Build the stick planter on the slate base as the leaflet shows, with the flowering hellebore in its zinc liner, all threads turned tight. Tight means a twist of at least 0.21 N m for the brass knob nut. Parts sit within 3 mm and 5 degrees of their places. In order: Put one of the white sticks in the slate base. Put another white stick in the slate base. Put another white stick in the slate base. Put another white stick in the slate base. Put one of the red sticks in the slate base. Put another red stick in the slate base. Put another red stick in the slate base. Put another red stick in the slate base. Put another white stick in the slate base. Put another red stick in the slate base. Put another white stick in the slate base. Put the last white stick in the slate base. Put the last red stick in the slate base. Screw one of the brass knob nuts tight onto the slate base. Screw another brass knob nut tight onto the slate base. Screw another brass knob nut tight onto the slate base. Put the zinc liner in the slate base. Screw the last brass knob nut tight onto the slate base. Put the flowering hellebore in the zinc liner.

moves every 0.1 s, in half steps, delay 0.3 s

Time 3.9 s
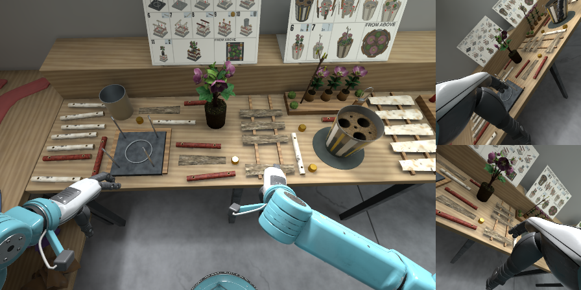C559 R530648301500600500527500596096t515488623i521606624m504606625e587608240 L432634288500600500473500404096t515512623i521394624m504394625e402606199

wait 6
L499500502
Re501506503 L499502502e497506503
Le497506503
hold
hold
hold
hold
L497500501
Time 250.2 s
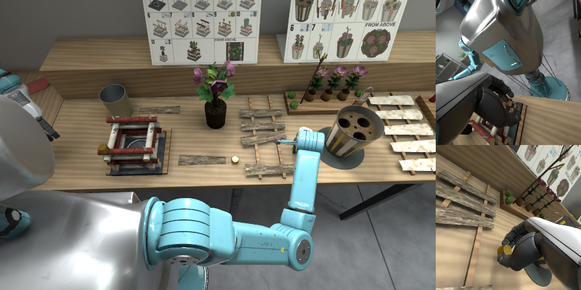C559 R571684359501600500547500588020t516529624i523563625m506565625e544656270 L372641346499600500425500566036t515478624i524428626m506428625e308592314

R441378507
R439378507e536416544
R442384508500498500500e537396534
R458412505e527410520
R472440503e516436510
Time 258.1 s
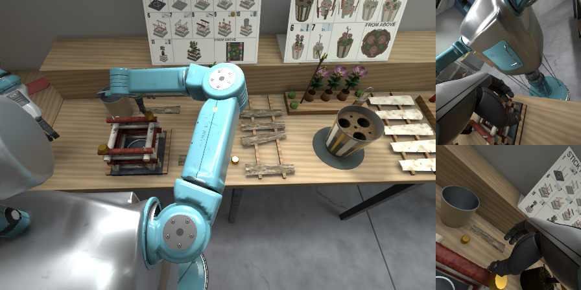C559 R438657389500600500508500600050t522516625i524580626m506580625e507595341 L372641346499600500424500566036t515478624i524428626m506428625e308592314

R482502464500484500500t497492501
R465502471500486500500t500490501
R456502487500486500500t504490501
R454502505499486502500t509494501
R464500526499486502500t512500501
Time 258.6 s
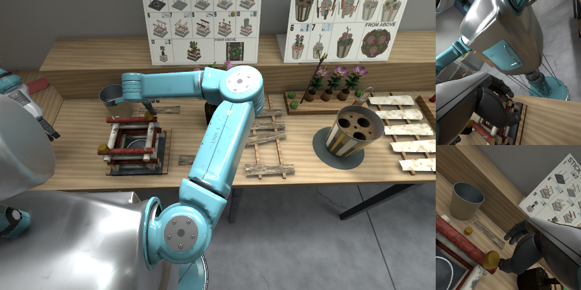C559 R441657382500600500496500600044t509521623i524580626m506580625e512595339 L372641346499600500425500566036t515478624i524428626m506428625e308592314

R483500538500486500500t510507500
R505500540500486500500t505509500
R521500530500486500500t501509500e522498493
R534500512502486501500t497506500
R538502494500486500500t494503500
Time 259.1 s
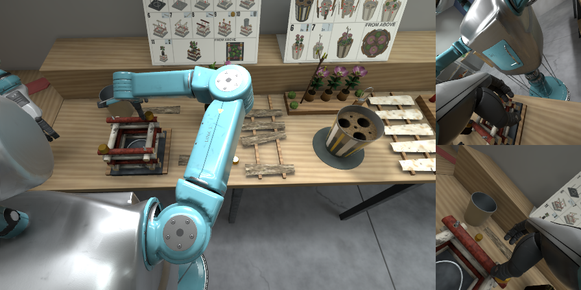C559 R432657386500600500481500598057t520508624i524580626m506580625e507596342 L372641346499600500424500566036t515478624i524428626m506428625e308592314

R531504477500486500500t492499500
R517504463500486500500t492494500
R495504458498484499500t495490501
R476504460498484499500t499488501
R460502474500486500500t504489501
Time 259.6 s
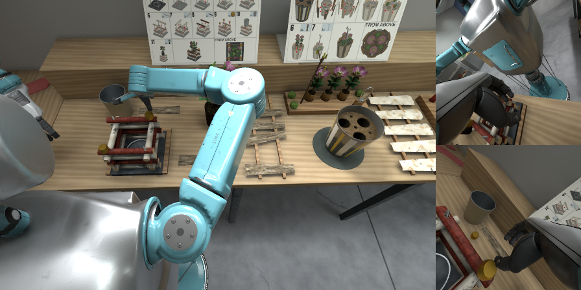C559 R438657387500600500470500595042t518523623i524580626m506580625e515596339 L372641346499600500425500566036t515478624i524428626m506428625e308592314

R454500493500486500500t508494501
R459500514500486500500t510500501
R471500530499486502500t508506501e473498510
R492500537499486502500t504509500
R509500535502488501500t500510500
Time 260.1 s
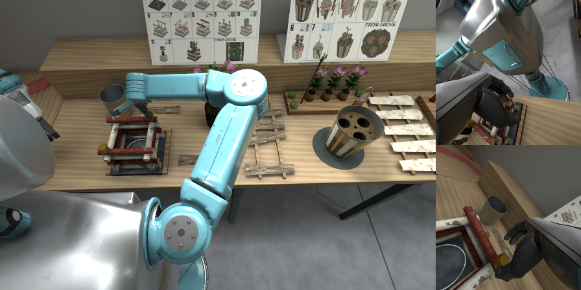C559 R433657380500600500457500590061t510505624i524580626m506580625e514597339 L372641346499600500425499566036t515478624i524428626m506428625e308592314

R513502523502492501500t496508500
R511502512t493506500
Rt492503500
hold
Rt496500500
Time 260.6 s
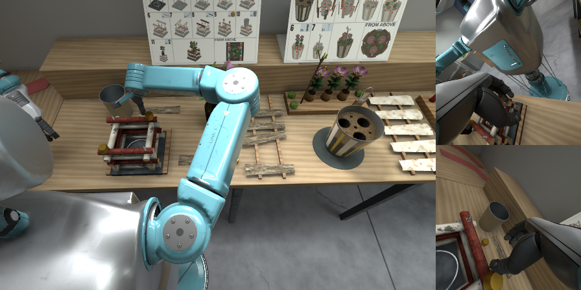C559 R430657387500600500448500585051t522514624i524580626m506580625e511597340 L372641346499600500424500566036t515478624i524428626m506428625e308592314

Rt499498500
R511500499t501497500
R528500499498498499500t501496500
R537502491
R536502476t499492500
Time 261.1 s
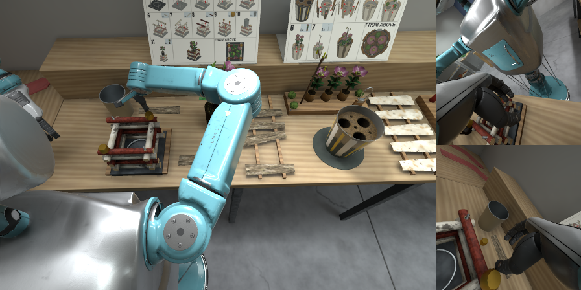C559 R431657387499600500447500585047t515518624i524580626m506580625e512597340 L372641346499600500425500566036t515478624i524428626m506428625e308592314

R519502462t500490500
R496502456t502489500
R474502464t504492501
R460500480
R461500504t503500501e461492516
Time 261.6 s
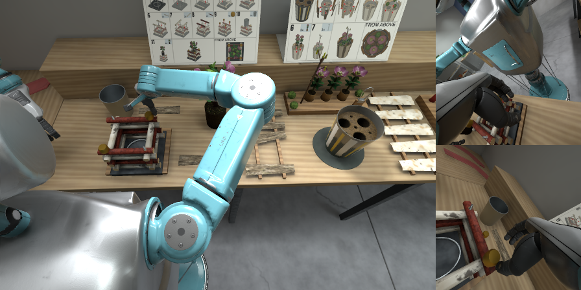C559 R438657382500600500447500585051t512514624i524580626m506580625e519597337 L372641346499600500425500566036t515478624i524428626m506428625e308592314

R469500523t501503500
R484500535t500506500
R505500540t498507500
R526500536t496508499
R542502520t492506499
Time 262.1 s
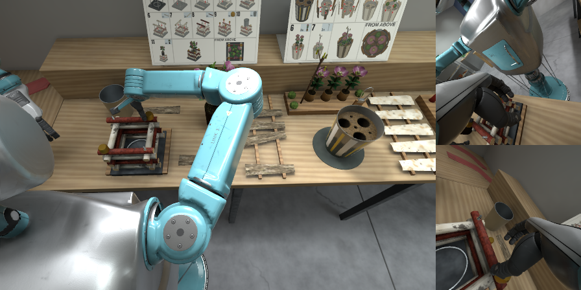C559 R429657382500600499447501584058t519507625i524580626m506580625e511597340 L372641346499600500425500566036t515478624i524428626m506428625e308592314

R545502498t490501499
R538502475t492496500
R519502462t495493501
R498504457t499491501
R477502467t502493501
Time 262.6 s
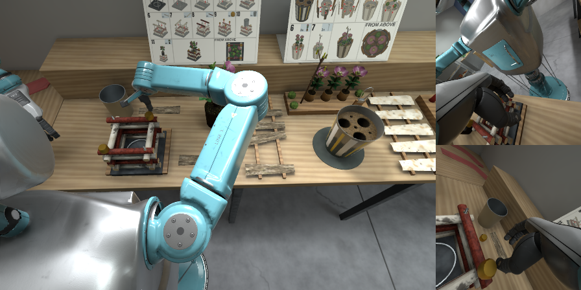C559 R436657386500600499447500585044t514521623i524580626m506580625e515598339 L372641346499600500425500566036t515478624i524428626m506428625e308592314

R462500481t505495501e473490512
R458500500t508499501
R464498524t509504500
R481498538t506508500
R504500544t502511500
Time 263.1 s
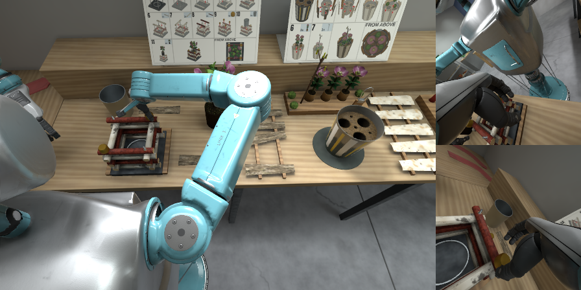C559 R432658379500600499446501584061t511504624i524580626m506580625e514597339 L372641346499600500425499566036t515478624i524428626m506428625e308592314

R526500536t498510500
R542500520t494507500
R545502498t491502500
R536504476t493497500
R520504460501500498500t495492500
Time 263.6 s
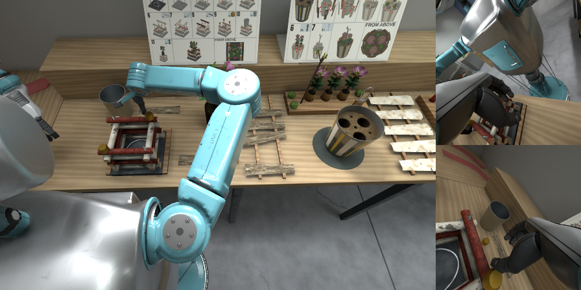C559 R431657387500600499447500585047t522518624i524580626m506580625e512598340 L372641346499600500424500566036t515478624i524428626m506428625e308592314

R502502452t499490500e516490491
R492502455t504501501i500495500m500495500 Le501492498
R494500473t506500501
R502502488t504500501i500495500m500495500
R506504494t502498500i500494500m500495500
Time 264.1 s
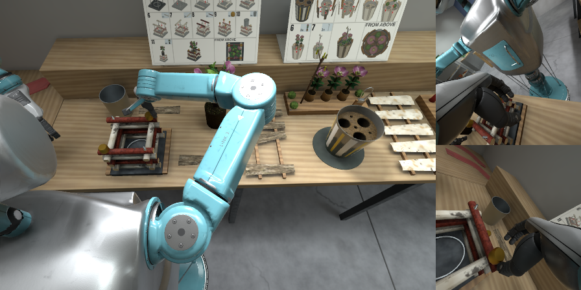C559 R437658378500600500447500585049t511515624i524579626m506579625e519597337 L372641346499600500425500566036t515478624i524428626m506428625e308591314

R506502494i500494500m500495500
R505500491i500494500m500495500
Ri500494500m500495500
R501500498i500494500m500495500
Ri500494500m501495500
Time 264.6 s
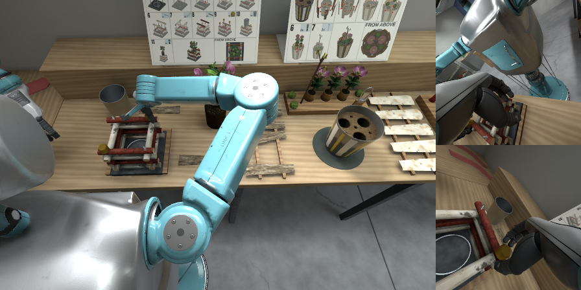C559 R438658376500600500447500585040t515515624i524570626m506571625e521597336 L372641346499600500425500566036t515478624i524428626m506428625e308591314

Ri500494500m501495500
Ri500499499m500495500
Rt500502500i499497499m499500500
Rt501512499i499493498m499496498
Rt502526494i498486496m500490495
Rt503537488i497480493m499483492
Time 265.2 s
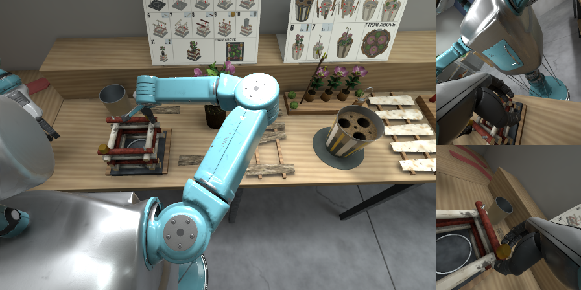C559 R438658376500600500447500585034t515515624i524564626m507564626e521597336 L372641346499600500425500566036t515478624i524428626m506428625e308591314

Rt503533487i496479492m499483492
Rt503534486i495476491m499481491
R501500498500514500500
R503500497500542500500t504534486i498475490
R506500496500562500500i502474489
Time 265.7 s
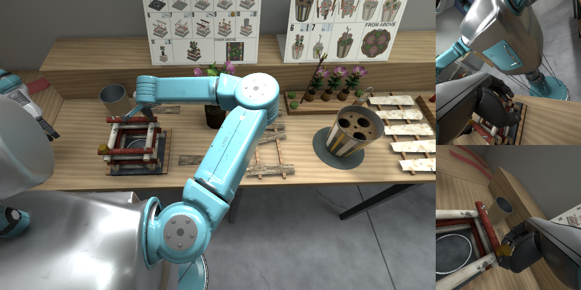C559 R438658376500600500447500585020t516527623i524562625m505562624e521597336 L372641346499600500425500566036t515478624i524428626m506428625e308591314

R504500495500568500500
R500500494500568500500t501534486m501483492e444488521
R499500496498568499500i490480491m500482491
R501500498498568499500i489484493m499479490
R503500497500568500500
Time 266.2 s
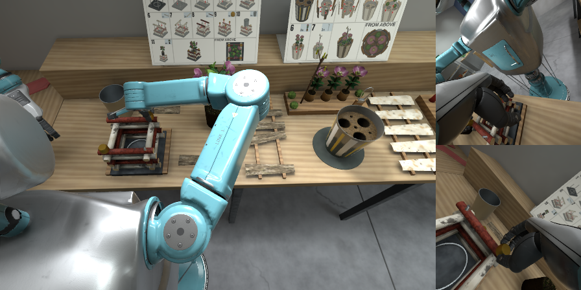C559 R438658376499600500488500599017t516528623i531557625m505562625e511596340 L372641346499600500425500566036t515478624i524428626m506428625e308591314

R505500497501568498500t506532486i492481492
R508500496498570499500t505532486i495477490e439498511
R506500496498570499500e441482505
R506500494499568497500t501532486i497475489
R504500493499568497500e442492502
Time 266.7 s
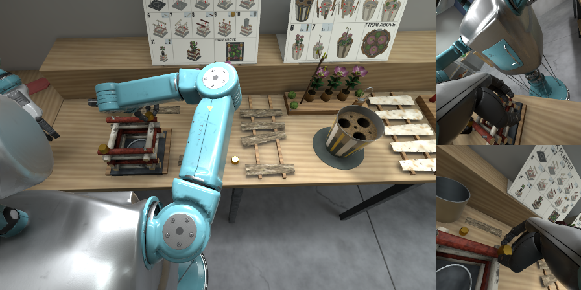C559 R437658376499600501542500591017t516528623i524561626m499560624e499596344 L372641346499600500424500566036t515478624i524428626m506428625e308591314

R504500493498570499500e444484498
R503500497500556500500t500533486i489483492e459486497
R503500497500528500500t504532486i490485493m506484492
Rt506536484i489479492m506479491
Ri492473489m505477489
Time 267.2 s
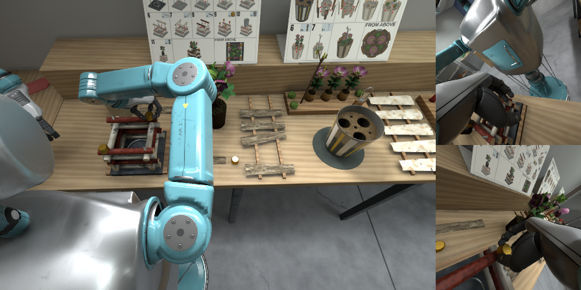C559 R438658375500600500590500544013t515529623i531556625m500559624e481593344 L372641346499600500425500566036t515478624i524428626m506428625e308591314

R506500500500502500500i488474490m503475488
R503500503t503519494i491487496m502489495
Rt502500500i502497498m499502500
Rt502499499i504498498m499505500
Rt502499499i502500498m499505500
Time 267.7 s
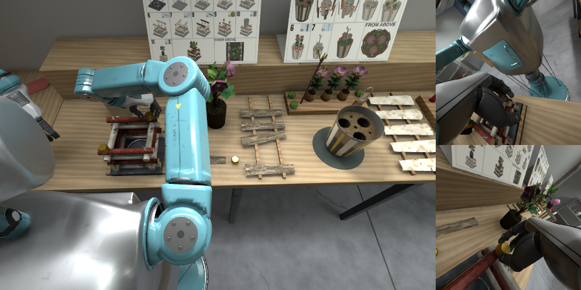C559 R438658374501600500593500538015t513530623i529563628m505559626e481592344 L372641346499600500425499566036t515478624i524428626m506428625e308591314

Rt502499499m499505500
Rt502499500i500502499m499504500
Rt502493501i498511499m500509500
Rt502492502i496511500m502507500
Ri494507501m503504500
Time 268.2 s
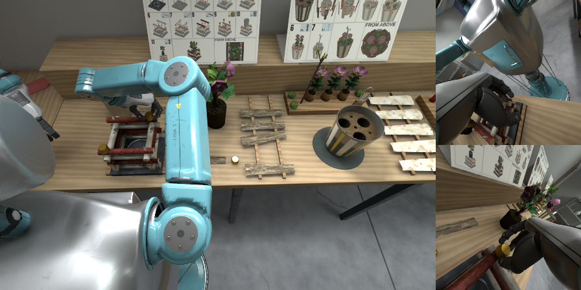C559 R438658375500600500593500537022t513526623i532563626m503564626e481593344 L372641346499600500425500566036t515478624i524428626m506428625e308591314

Rt500500501m503501500
Rt500503500i496499500
hold
hold
Ri500499500
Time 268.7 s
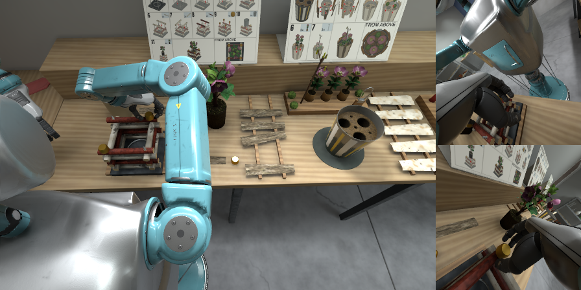C559 R438658375500600500593500537037t515519625i526573626m506571626e481593344 L372641346499600500425500566036t515478624i524428626m506428625e308591314

hold
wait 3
R500500500500476500500
R500500500500434500500
R502500501500404500500e566472491
R502500501500394500500
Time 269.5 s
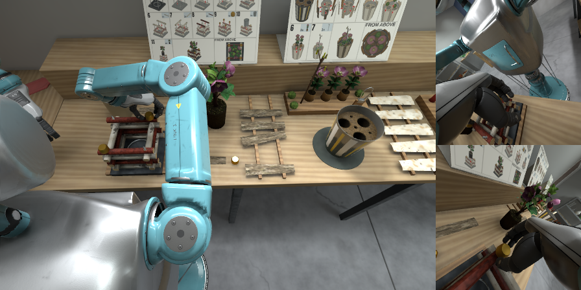C559 R438658375500600500592500539034t515522624i524571626m506571626e481593344 L372641346499600500425500566036t515478624i524428626m506428625e308591314

R502500501500394500500
R502500501500394500500e596494478
R502500501500394500500
R500500500499394502500
R502500501499400502500e575512471
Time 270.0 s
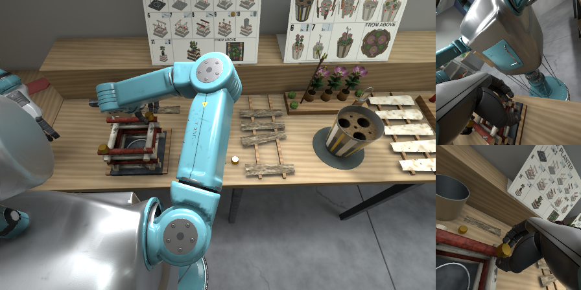C559 R438658375500600500517500599034t515522624i524571626m506571626e503588341 L372641346499600500424500566036t515478624i524428626m506428625e308591314

R502500501497408501500e553500474
R501500503498416499500t500502500i499497500m500497500e532494481
R501500503499424502500t500505500i499494500m500494500
R501498504499430502500
R501500503501432503500t500504500i500499500m500499500e513548504
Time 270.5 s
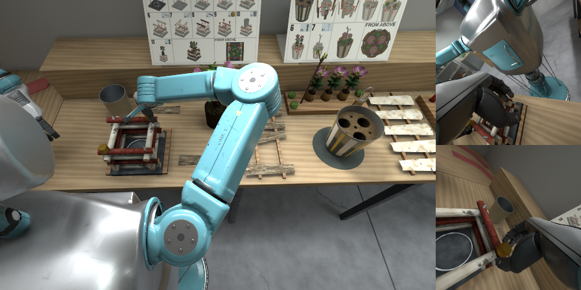C559 R439658375501600500433501575034t515522624i524571626m506571626e520589334 L372641346499600500425500566036t515478624i524428626m506428625e308591314

R502500501501452503500t500504500
hold
Rt499504500
Rt500503499i500495499m500497499
Rt501518494i499488497m500489496
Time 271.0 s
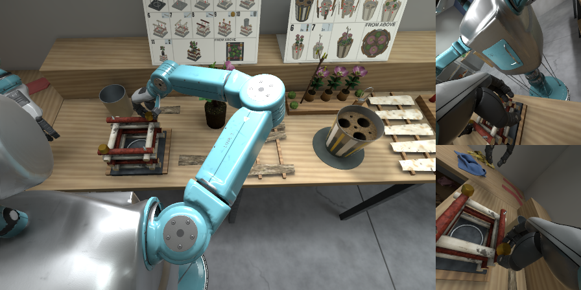C559 R439658376499600500407499536025t516528624i524569626m506568626e523596334 L372641346499600500425500566036t515478624i524428626m506428625e308591314

Rt504532487i498481494m500483493
Rt505537482i497479492m499481491
hold
Rt505534485i496481494m499483493
Rt506536483i496479493m500481492
R500500500500502500500t506537482
R497500501499524497500i497478492
R496500501499552497500t507537482
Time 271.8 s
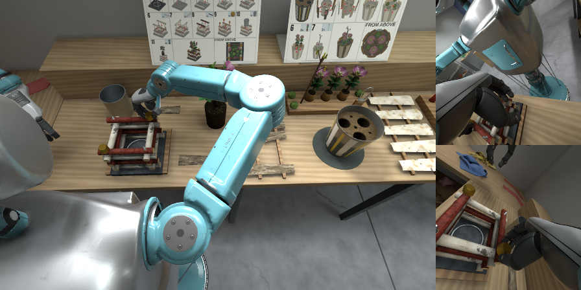C559 R439658376499600500407499536020t514531624i524566626m506565625e523596334 L372641346499600500425500566036t515478624i524428626m506428625e308591314

R496500501501568498500
R497500501500572500500
R499500504500572500500t512538481i497481493
R499498504500574500500
R499498504500574500500
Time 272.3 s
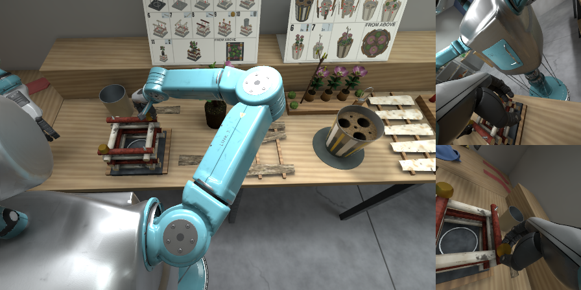C559 R438658375501600500431501572019t510531624i524564625m507565625e520589334 L372641346499600500425500566036t515478624i524428626m506428625e308591314

R499498504500574500500t515538481m498481491
R501498504500574500500e445490519
R501498504500574500500t518539481
R501498503500560500500
R503498503500540500500
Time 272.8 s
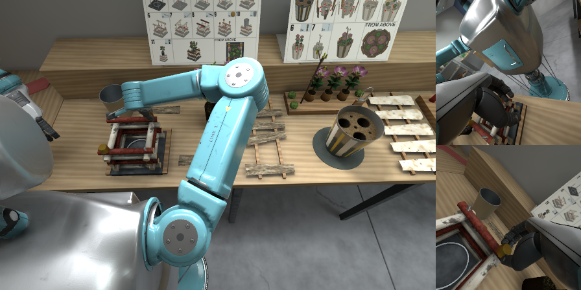C559 R438658375500600499489501599019t508530623i525562625m508566625e510587338 L372641346499600500425499566036t515478624i524428626m506428625e308591314

R506498502501530498500t514540480i496485494m497479490
R506498502501528498500e475494504
R502500501499492502500
Rt515539479m501481491
hold
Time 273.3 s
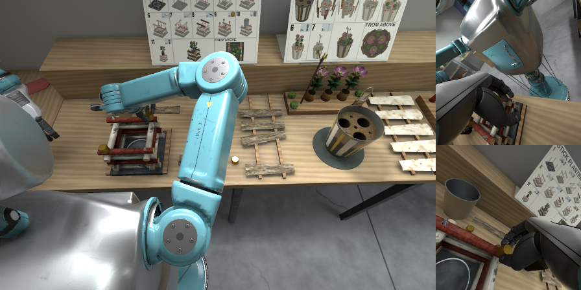C559 R437658375500600500526500597018t512531624i525562625m504565625e500587341 L372641346499600500425500566036t515478624i524428626m506428625e308591314

hold
Rt511538480i496482492
R499500502500500500500
hold
hold
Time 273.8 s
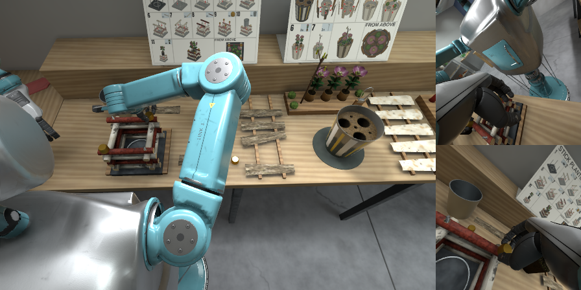C559 R438658375499600500517500599018t516531624i525563625m504565625e503587340 L372641346499600500425500566036t515478624i524428626m506428625e308591314

hold
Rt507526490i497488496m501487495
Rt502506498i499497499m500497499
R497498503497502501500t500499500i500501500m500501500
Rt500499500i500502500m500501500
Rt501499500i500503500m500502500
Ri500503500m500503500
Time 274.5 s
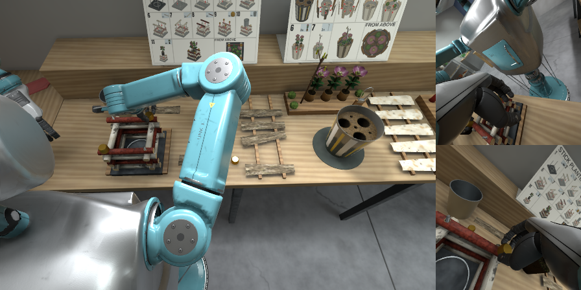C559 R437658375499600500516500599020t516530624i526563625m504566625e503587340 L372641346499600500425500566036t515478624i524428626m506428625e308591314

Rt501493499i500507500m500507499
Rt500492500i499506501m501508500
Rm502505500
Rt499498500i498502500m502500500
Rm501497500
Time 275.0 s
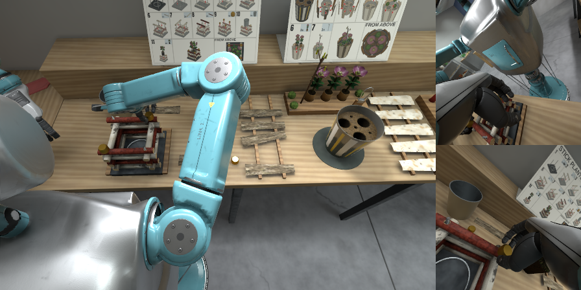C559 R437658375499600500517500599031t516524624i526569625m504572625e503587341 L372641346499600500425500566036t515478624i524428626m506428625e308591314

Rt500501500
R502494501t500499500i500502500m500501500
R502474501
R507454498
R524446491500498500500
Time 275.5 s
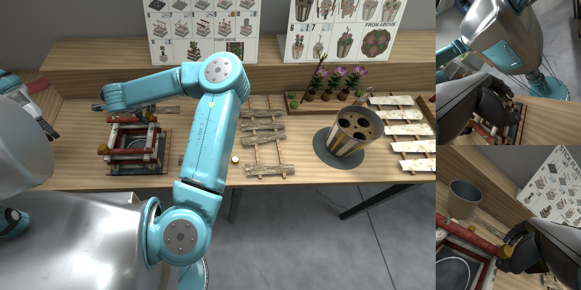C559 R437658375499600499517501599037t515520624i524573625m506573625e503587340 L372641346499600500425500566036t515478624i524428626m506428625e308591314

R548458484500494500500
R576500475500488500500e579500466
R597540470501486498500e601520458
R605558466499486497500e605538451
R605560466498486499500e603546440
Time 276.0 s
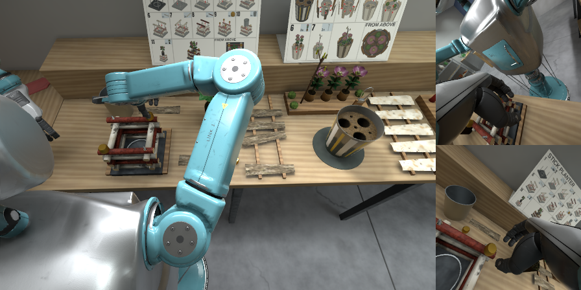C559 R447649372499600500513500599040t515519624i524574625m506574625e515583334 L372641346499600500425500566036t515478624i524428626m506428625e308591314

R605560466500486500500e606552424
R605558466500484500500e596550410
R603558465498484499500e592564396 Le498504499
R602558467498486499500e582572382
R604558468500486500500e568568369
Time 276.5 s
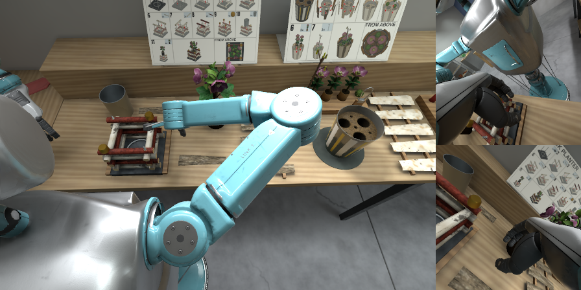C559 R476665363500600500499500600040t515519624i524574625m506574625e543595316 L372641346499600500424500566036t515478624i524428626m506428625e308591314

R605558466501486498500
R602556467501486498500
R590548471500488500500
R567536478500492500500
R542524487501494498500
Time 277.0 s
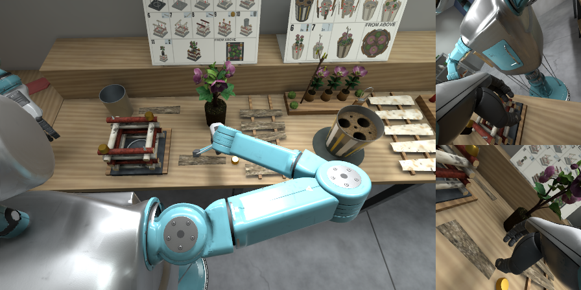C559 R503680354500600500485500599040t515519624i524574625m506574625e559611283 L372641346499600500425500566036t515478624i524428626m506428625e308591314

R518510496
R504502499
hold
R500500500
hold
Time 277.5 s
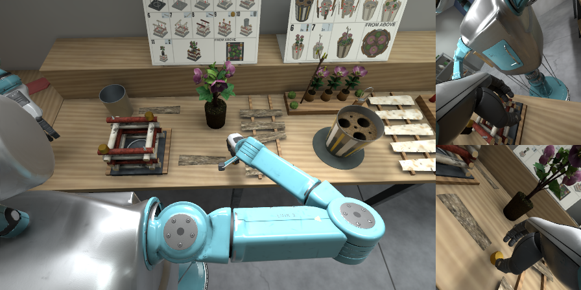C559 R513686351501600500480500598040t515519624i524574625m506574625e560614272 L372641346499600500425500566036t515478624i524428626m506428625e308591314

hold
R505510497499500502500
R510522495
R508530494
R505532497t500502500i500498500m500498500
R502528501t500504500i500496500m500496500
R498524499i500496500
Rt500504500i500496500m500496500
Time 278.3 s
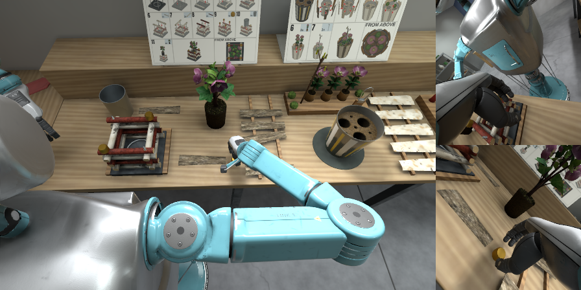C559 R515690350500600500480500598040t515519624i524574625m506574625e560614273 L372641346499600500425500566036t515478624i524428626m506428625e308591314

R500504500i500496500m500496500
Rt500503500i500496500m500496500
Rt500503500i500496500m500496500
Rt500503500i500496500m500496500
Rt500503500i500495500m500496500
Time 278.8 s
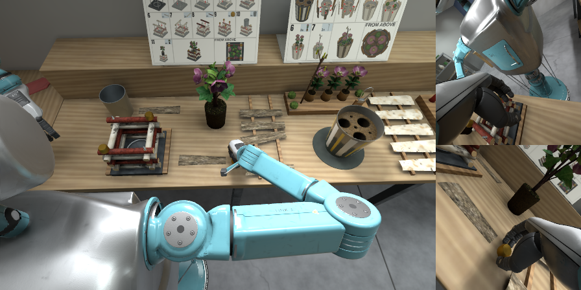C559 R515694350500600500480500598029t515524624i524568625m506568625e560614274 L372641346499600500425500566036t515478624i524428626m506428625e308591314

Rt500498500i500495500m500501500
Rt500509498i499496499m500496499
Rt501520494i498493497m500492496
Rt502522494i498493497m500491497
Rt502518495
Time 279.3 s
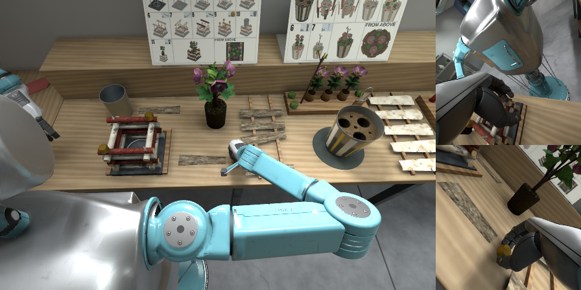C559 R515694350500600500480500598024t516526624i524563626m506565625e560614274 L372641346499600500425500566036t515478624i524428626m506428625e308591314

Rt502518495i499491498m500491497
R500496500t501519494i499490497m499490496
R498478499500498500500
R492452499500494500500t501520494m499489496
R477422499500486500500
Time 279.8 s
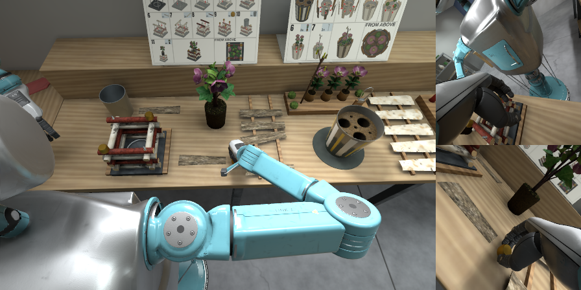C559 R515694350500600500480500598020t516528624i523563625m506565625e560614274 L372641346499600500425500566036t515478624i524428626m506428625e308591314

R461400497500476500500t502522493i498490497
R453390497500470500500t502525491i498488496m500487495
R449388495500468500500t502526490
R447386495498466499500m500486494
R444386496497466501500
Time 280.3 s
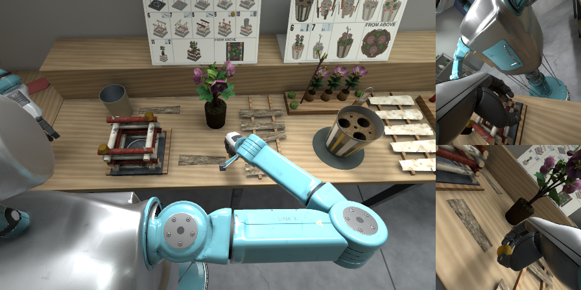C559 R509676349500600500467500595020t516529624i524563625m506565625e560613270 L372641346499600500425500566036t515478624i524428626m506428625e308591314

R442388497499464502500
R436398495500460500500
R416432493500448500500
R397470492498434499500
R386492493497428501500e465460602
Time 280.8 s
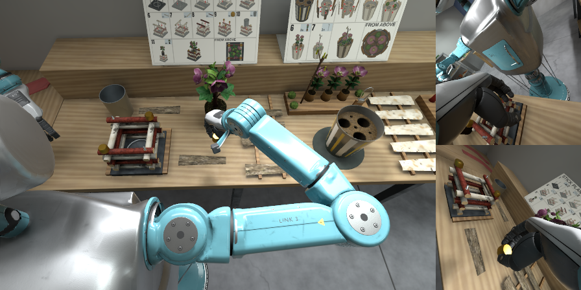C559 R494646348500600500439500579019t516529624i524563625m506565625e559607280 L372641346499600500425500566036t515478624i524428626m506428625e308591314

R384502492499428502500
R385514491500430500500
R387528489499430502500
R391540491499432502500
R399546491501436503500e415510596
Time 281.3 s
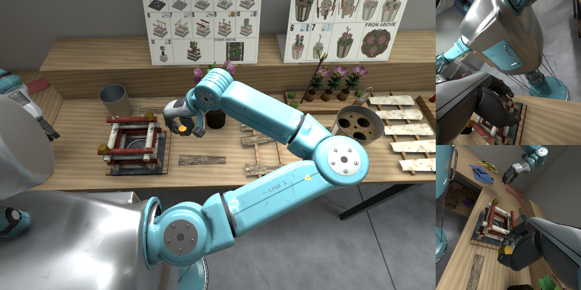C559 R469640346501600499406501535018t516530624i524561625m506565625e552599302 L372641346499600500425499566036t515478624i524428626m506428625e308591314

R424538493501452503500
R451524496500468500500
R476512496500484500500
hold
hold
